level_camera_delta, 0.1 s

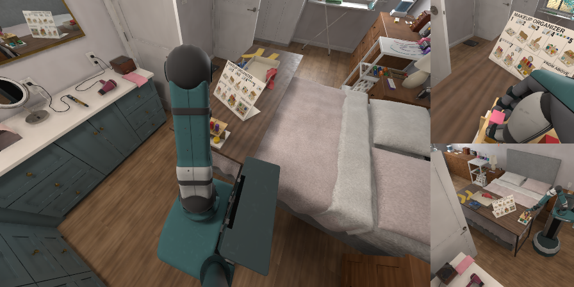R -88 639 646, -41 88 24, 54 2 84, 15, tips 15 30 125, 22 59 126, 5 61 125. Base. Head -70 55. Camera 1648, 0 82 57, 100 0 0

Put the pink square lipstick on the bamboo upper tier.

R500501500499500500485t501509498i499493498m500499499 B500500500 E500500
